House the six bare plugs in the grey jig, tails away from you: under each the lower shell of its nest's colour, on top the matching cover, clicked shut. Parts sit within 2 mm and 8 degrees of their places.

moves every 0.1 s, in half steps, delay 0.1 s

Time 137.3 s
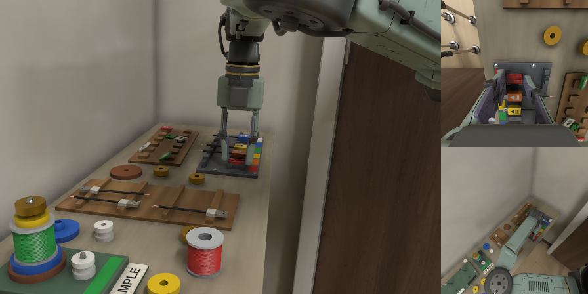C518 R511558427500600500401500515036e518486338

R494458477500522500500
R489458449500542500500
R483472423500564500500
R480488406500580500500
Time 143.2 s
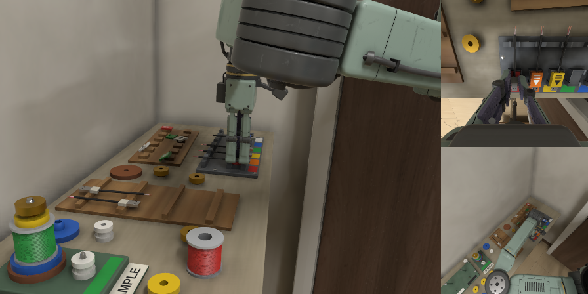C518 R511559427500600500515500599014e515499337

R500500500500500500510
R500500500500500500506
hold
hold
R500496500
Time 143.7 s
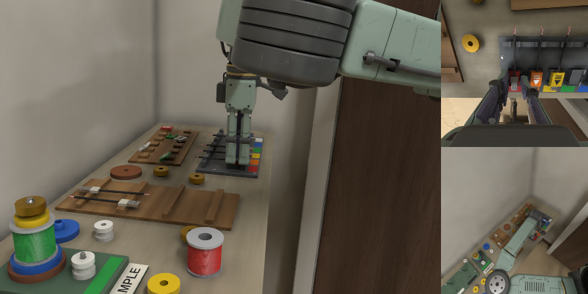C518 R511559427500600500515500599025e515499337

R500488500
R492480512500500500506
R478476531
R460474558500498500500
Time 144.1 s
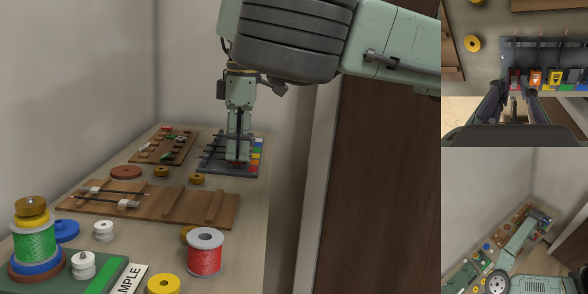C518 R511556428500600500515500599021e515498337

R443470579
R432470594500498500500
R432478599500498500500
R431488600
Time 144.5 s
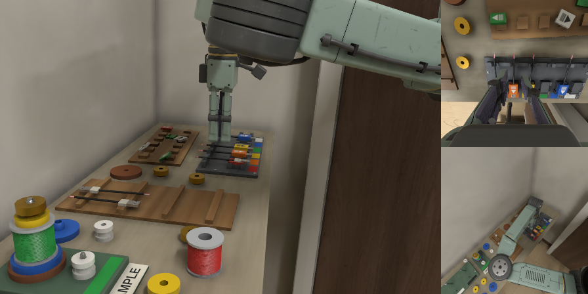C518 R499550445501600500514500599026e506494358

R431496600501498503500
R429502602501498503500
R428506604501496503500
R430516597
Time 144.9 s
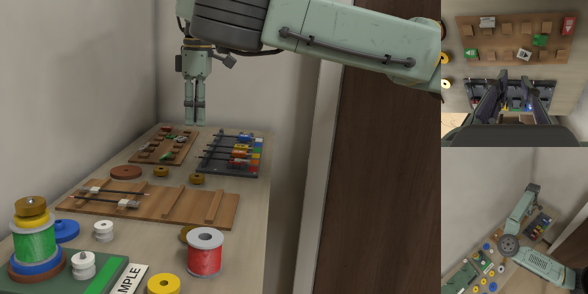C518 R485549465501600499513501599026e502494380

R429524599
R435530591502498501500
R445528576
R461522553
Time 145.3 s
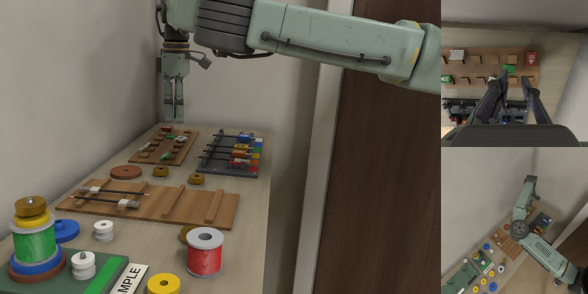C518 R473553482501600499511501599026e503497398

R477516530
R488512514
hold
hold
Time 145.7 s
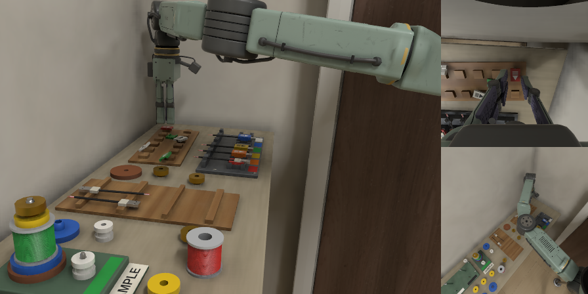C518 R467557490501600500511500599026e505500409

hold
hold
hold
R500516500500498500500
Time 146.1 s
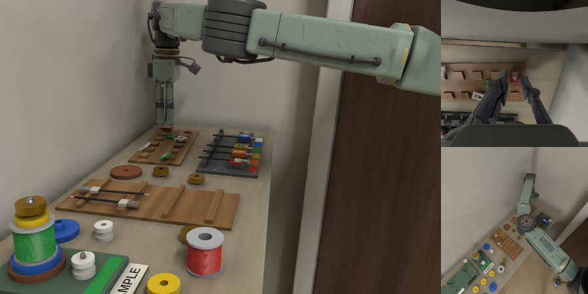C518 R467557490500600500511500599026e505500408

R500528500
R500526500
R498510499500500500487
R500502500
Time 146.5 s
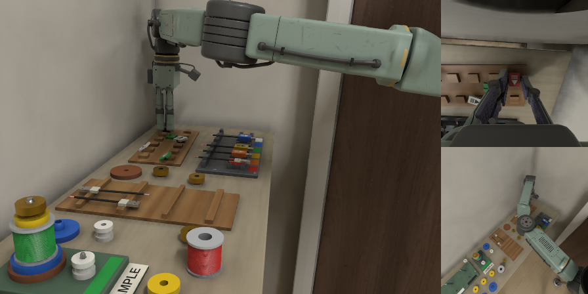C518 R467561490501600500510500600025e505502408

hold
hold
hold
hold
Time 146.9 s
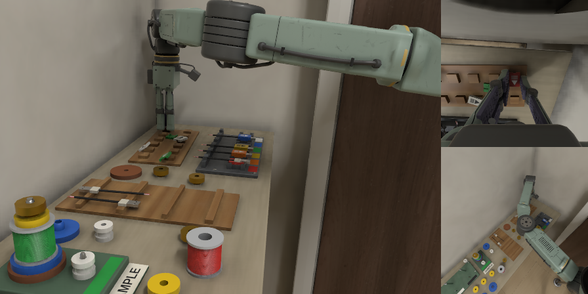C518 R467561490500600500510500600021e505502408

R500500500500500500490
R500492500
R502482497
R515468479
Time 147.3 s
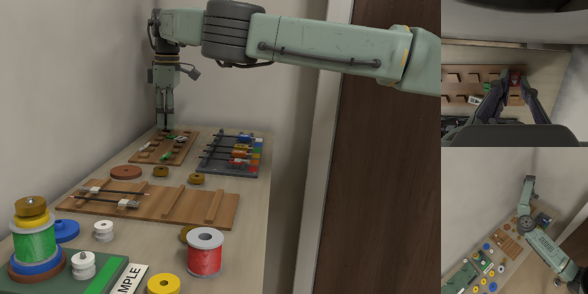C518 R467559490500600500510500600020e505501408

R531460456
R550458425500502500500
R567464400
R579474387500504500500
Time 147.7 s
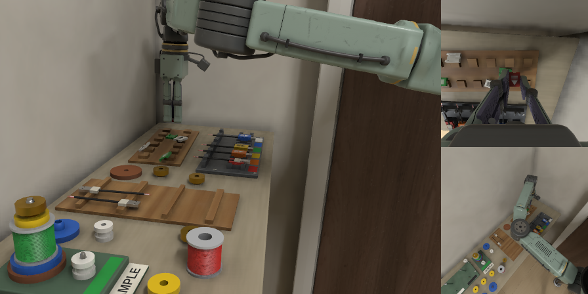C518 R476551477499600500511500599020e502496390

R582482382
R581492383498502496500e514498378
R581500383498502496500
R584510383498504496500
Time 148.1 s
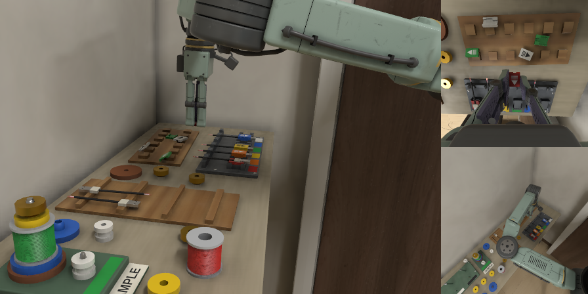C518 R493549453499600501513500599020e505494363

R579520387
R572526396499502497500
R559526415499502497500
R544518440
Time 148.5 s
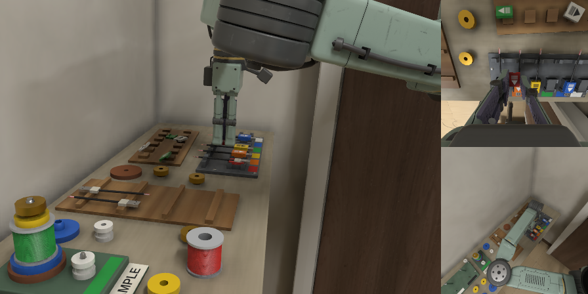C518 R507553432499600501515499599020e513496342

R527514461
R513506482
hold
hold
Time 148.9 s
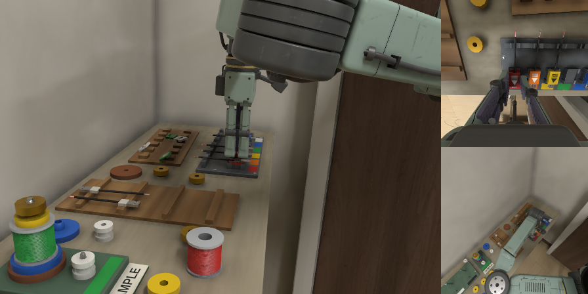C518 R511555427500600500515500599020e516497337

hold
R500506500
R500510500
R500512500
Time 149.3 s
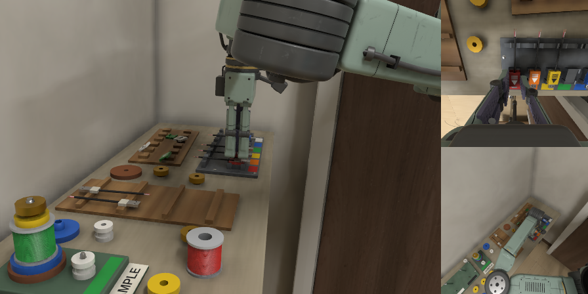C518 R511556427500600500515500599020e515498337

R500510500
R500508500
R500508500
hold
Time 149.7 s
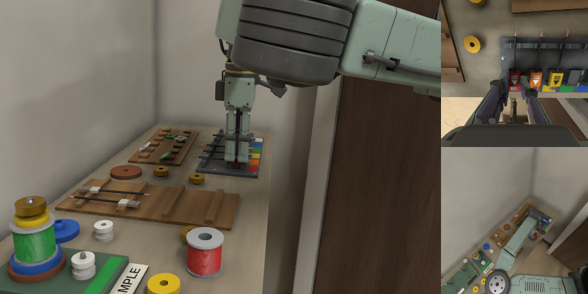C518 R511558427500600500515500599020e515499337

hold
R500510500
R500518500
R500522500
R500526500
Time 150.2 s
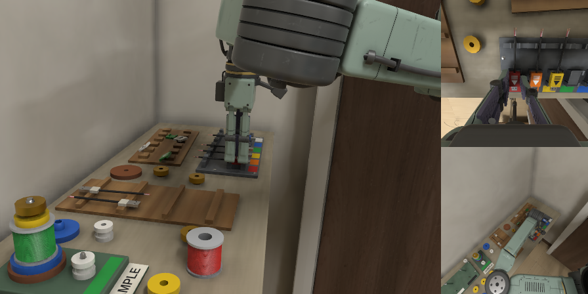C518 R511558427500600500515500599020e515499337

R500526500
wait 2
R500518500
R500510500
R500504500
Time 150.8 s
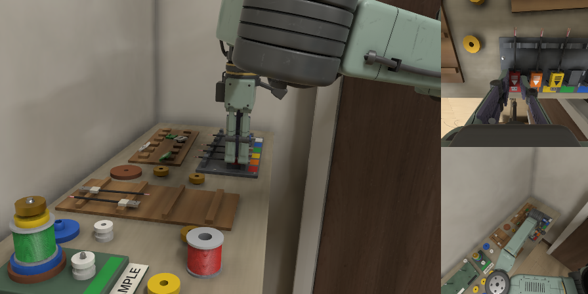C518 R511558427500600500515500599020e515499337

R500500500500500500510
R500500500500500500506
hold
hold
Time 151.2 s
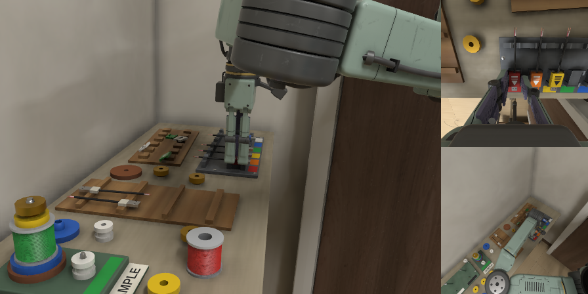C518 R511558427500600500515500599026e515499337

R499498502
R499490502
R496482502500500500510
R474476509
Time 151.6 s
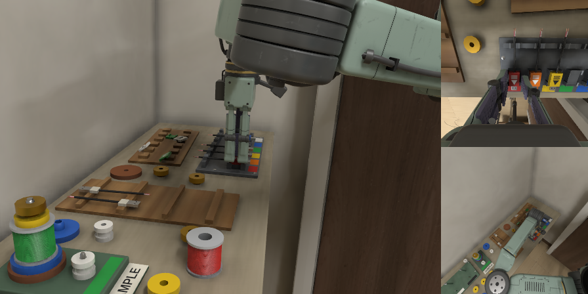C518 R510556427500600500515500599026e515498337

R446472521
R413468537499498497500
R392470547501496496500
R379482552
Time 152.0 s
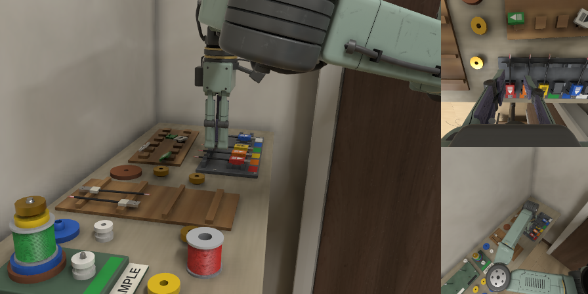C518 R495550434502600500514500599036e511496345

R376496553501496498500
R376510553501496498500
R377518551501496498500
R397526543501496498500
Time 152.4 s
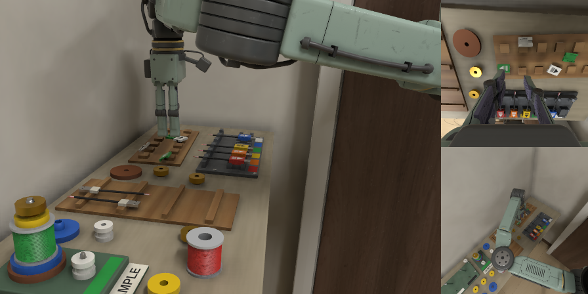C518 R470551445505600501511499599036e505497362

R421528533
R456528518
R481522506
R494514501
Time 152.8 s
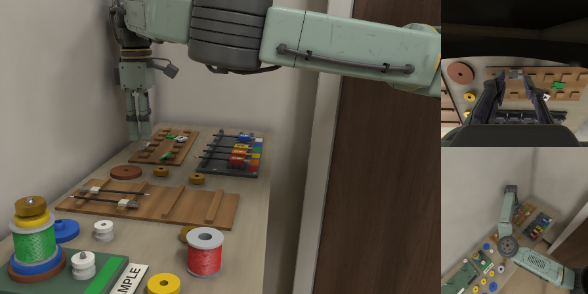C518 R459556449506600501510498600036e502500371

hold
hold
hold
hold
R502508501501498506500
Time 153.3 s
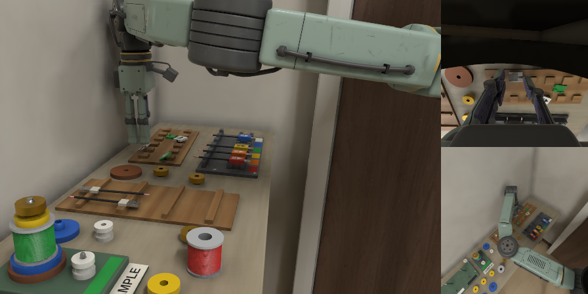C518 R459557449505600501510498599036e502501371

R503516502499498512500
R503522502
R502522501
R498516499
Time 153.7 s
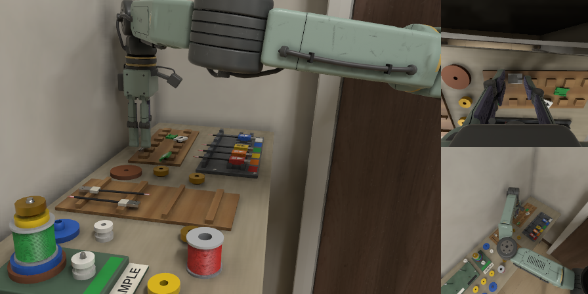C518 R460560450500600501509499600036e503502370

R498508499
hold
hold
R500500500500500500490
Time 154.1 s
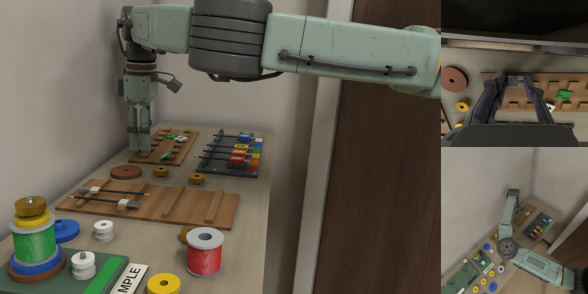C518 R459562449500600501509499600036e503502369

hold
hold
hold
hold
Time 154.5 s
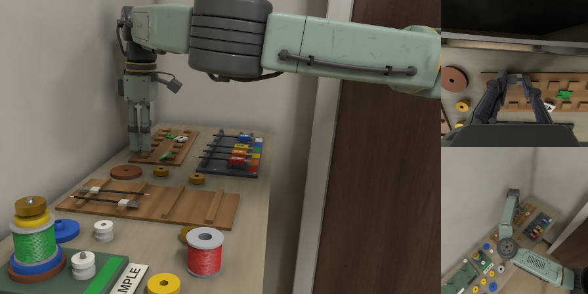C518 R459562449500600501509499600030e503502370

R500500500500500500495
hold
hold
R500484500
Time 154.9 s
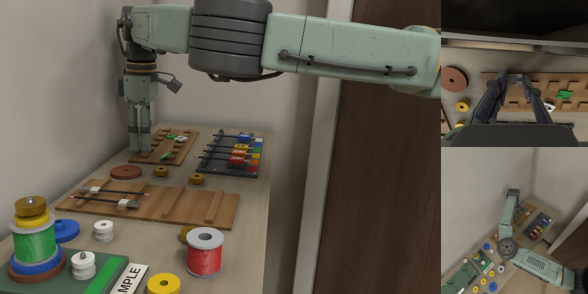C518 R459562449500600501509499600029e503502370

R502472501501500506500
R513472499502500526500
R525486495502498543500
R531492494504500544500
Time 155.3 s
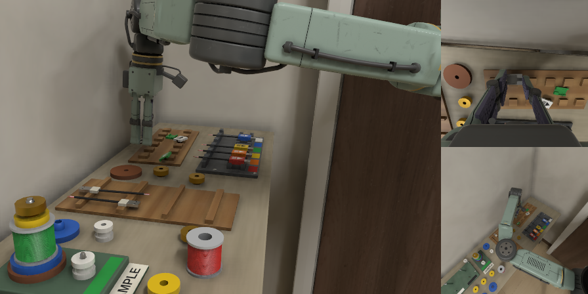C518 R461557449489599501509500600029e503499367

R521496498503500531500
R510500500501500516500
hold
hold
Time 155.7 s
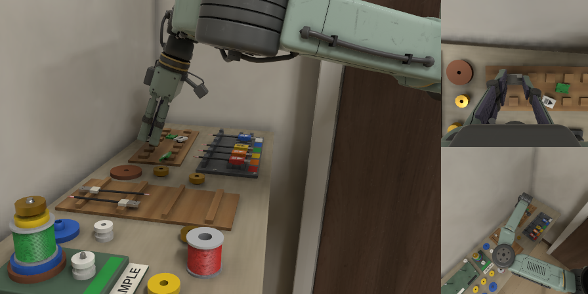C518 R465557449470595503509499600029e506495359

hold
R500504500499498497500
R498508499499496494500
R497512501
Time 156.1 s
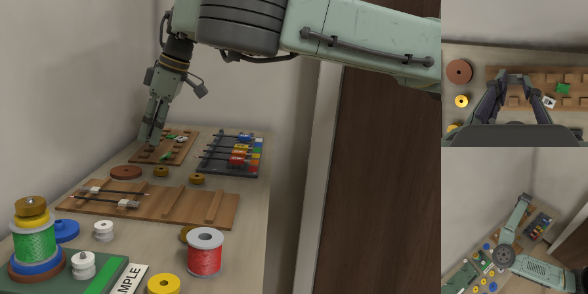C518 R465557449472596502507500600029e506495360

R499514502
R500514500
R500512500
R500508500
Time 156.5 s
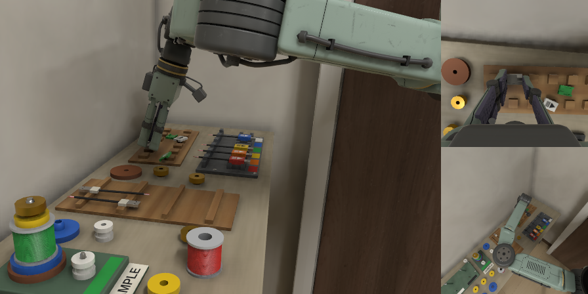C518 R464560449472596502507500600029e505497360

R500506500e499508497
Re499508497
hold
hold
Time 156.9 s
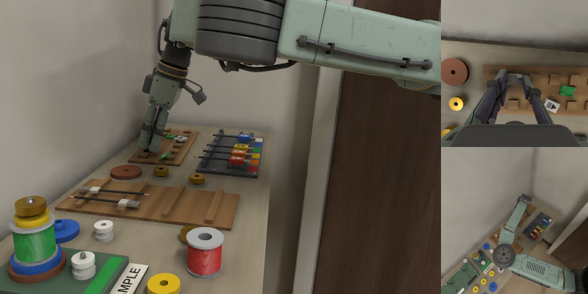C518 R464561449472596502507500600030e505498360

hold
R500500500500500500510
R500500500500500500505
hold
hold
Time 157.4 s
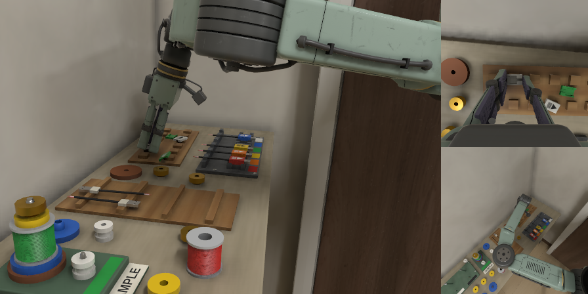C518 R464561449472596502507500600035e505498360

R502496501
R504488501
R500482500499500487500
R491482499496502463500
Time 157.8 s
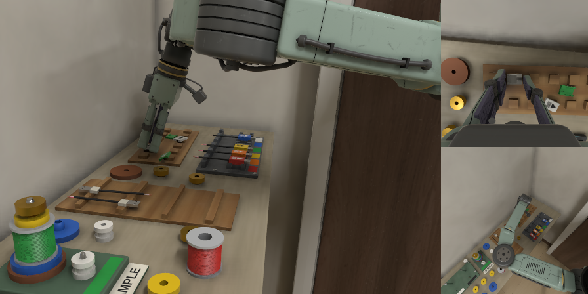C518 R465559449473596502507500600035e505497361

R487486501496504453500
R492492502496504463500
R497496501498502482500
hold
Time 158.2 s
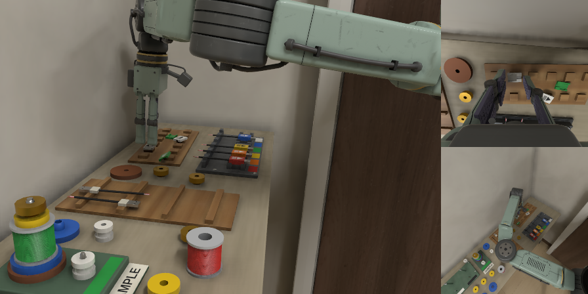C518 R463557449499600500509500600035e503499368

hold
R500502500500500500500
R500500500
hold
hold
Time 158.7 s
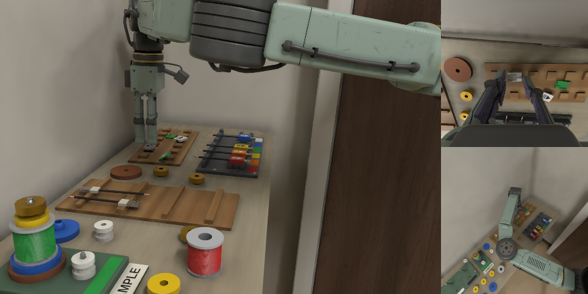C518 R463557449500600500509500600035e503499368

R500514500500496500500
R500528500500494500500
R501524498
R500510500500498500490
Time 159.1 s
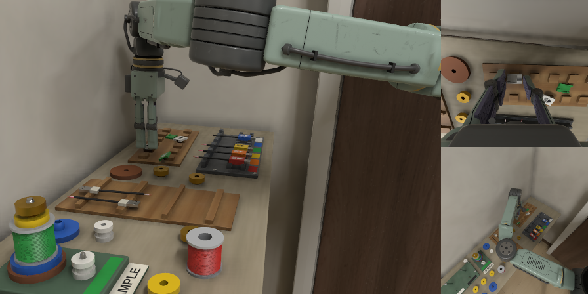C518 R463560449500600500507500600035e503500368

R500502500
hold
hold
hold
